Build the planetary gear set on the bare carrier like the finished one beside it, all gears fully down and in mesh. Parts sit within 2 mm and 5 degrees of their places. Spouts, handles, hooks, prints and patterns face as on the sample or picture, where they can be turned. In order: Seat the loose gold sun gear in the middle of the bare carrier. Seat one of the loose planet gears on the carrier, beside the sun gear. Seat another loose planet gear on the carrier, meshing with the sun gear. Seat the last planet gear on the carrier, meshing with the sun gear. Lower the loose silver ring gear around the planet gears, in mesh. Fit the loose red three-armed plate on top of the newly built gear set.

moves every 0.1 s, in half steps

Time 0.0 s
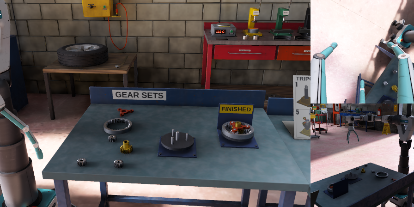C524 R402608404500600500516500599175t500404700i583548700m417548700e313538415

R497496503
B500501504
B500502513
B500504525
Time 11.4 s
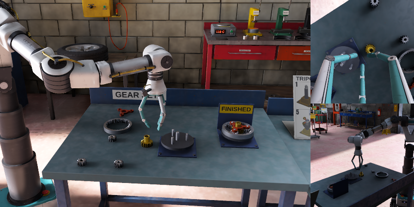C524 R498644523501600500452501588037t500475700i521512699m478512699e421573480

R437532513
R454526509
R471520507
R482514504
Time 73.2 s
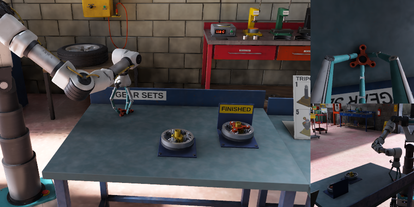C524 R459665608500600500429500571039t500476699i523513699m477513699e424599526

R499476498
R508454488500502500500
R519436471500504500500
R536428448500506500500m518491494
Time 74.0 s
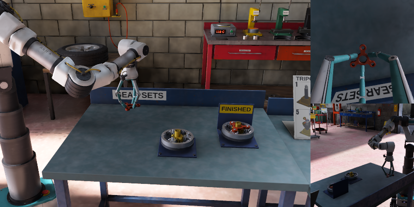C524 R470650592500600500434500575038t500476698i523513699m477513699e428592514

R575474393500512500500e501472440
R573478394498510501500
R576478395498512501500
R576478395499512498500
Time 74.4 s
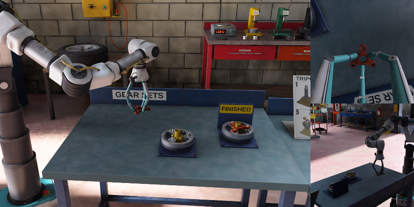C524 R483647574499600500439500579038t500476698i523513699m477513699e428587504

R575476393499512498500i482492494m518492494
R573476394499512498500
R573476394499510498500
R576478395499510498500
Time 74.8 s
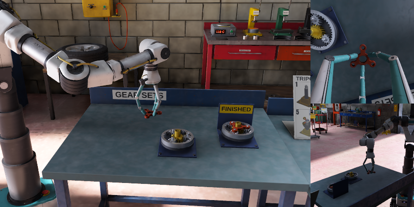C524 R496644555500600500445500583038t500477698i523513699m477513699e429580497

R575478393499512498500
R573478394499512498500
R573478394499512498500
R571482399499512498500
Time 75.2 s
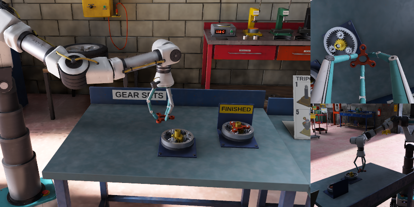C524 R510641537500600500450500587038t500477698i523513699m477513699e430574495

R566490407499512498500
R552500423499510498500
R540510440497510499500
R524514461
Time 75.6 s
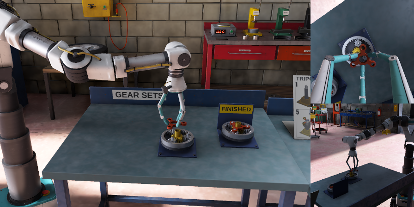C524 R520641522500600500456500590038t500477698i523513699m477513699e433570497

R513516478499506498500t500510498i481492494
R503512490
R499506496499502498500
hold
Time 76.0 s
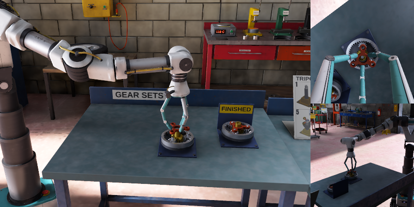C524 R522644519500600500458500591038t500477699i523513699m477513699e434570498

hold
hold
R496494501500500500500
hold
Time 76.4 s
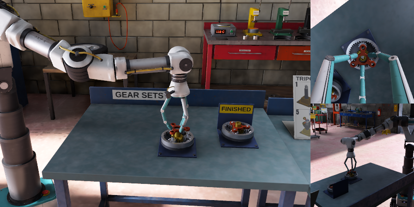C524 R523644519500600500458500591038t500477699i523514699m477513699e434570498

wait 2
R496496500
R497498499
R497502499
R497506499i481493494m519492494
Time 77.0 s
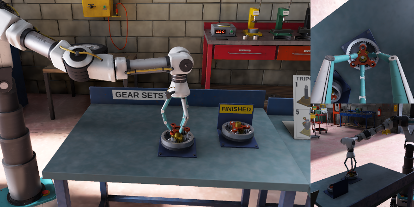C524 R523645519500600500458500591038t500477699i523514699m477513699e434570499

R496508500
R494510500
R494510500
R496510501
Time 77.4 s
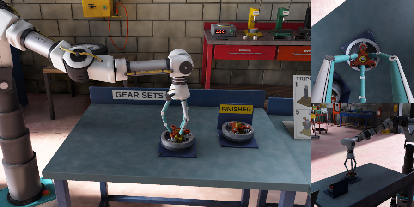C524 R523647519500600500458500591038t500477699i523514699m477514699e434570499

R496508501
R496508501
R496508501i481492494m519493494
R496510501
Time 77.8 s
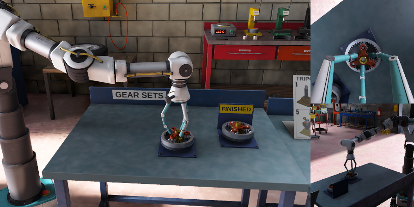C524 R523650519500600500458500591038t500477699i523514699m477514699e434571500

R496510501
R494508502
hold
hold
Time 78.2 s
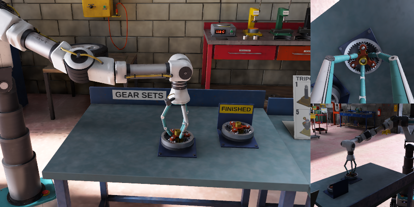C524 R523652519500600500458500591038t500477699i523514699m477514699e434572500

R496498500
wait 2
Rt500504499i490496498m510496498
Rt500499500i500500501m501500500
R496494501i501500500m499500500
R496490501t500498500i501501500m499501500
R496478501t500498500i501501499m499501500
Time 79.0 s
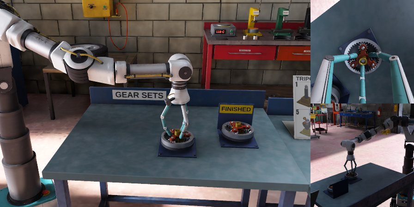C524 R523651519500600500458500591043t500475699i525515699m475515699e434571500

R496460501t500497500i502501500m498501500
R496436500t500492500i506503500m494503500
R496418500t500492500i505502500m495502500e507478497
R496408500t500494501
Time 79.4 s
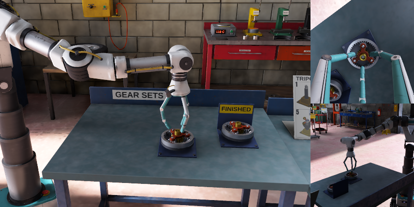C524 R523641519500600500458500591056t500466699i530518699m470518699e434569498

R496408501i501500500
R496424501
R496442501
R496462501
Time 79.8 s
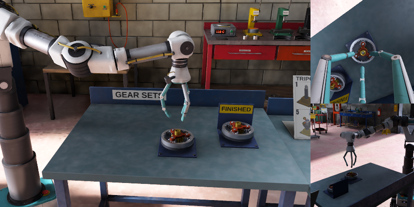C524 R523629519500600500458500591057t500465700i530517699m470518699e435565497

R496476501
R496486500
hold
hold
R496496501
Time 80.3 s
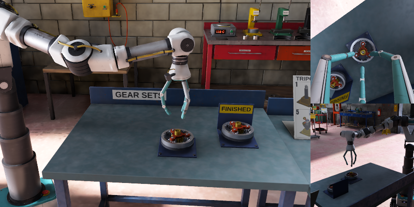C524 R523627519500600500458500591057t500465700i530517699m470518699e435564497

hold
hold
hold
hold
R494496502
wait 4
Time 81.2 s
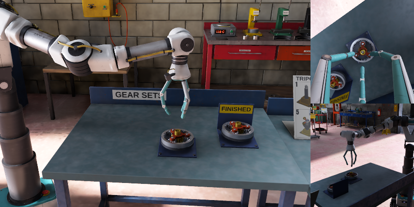C524 R523627519500600500458500591057t500465700i530517699m470518699e435564496

hold
hold
hold
hold
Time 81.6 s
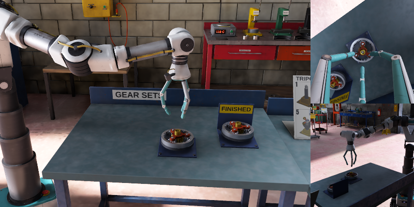C524 R523627519500600500458500591057t500465700i530517699m470518699e435564496

done
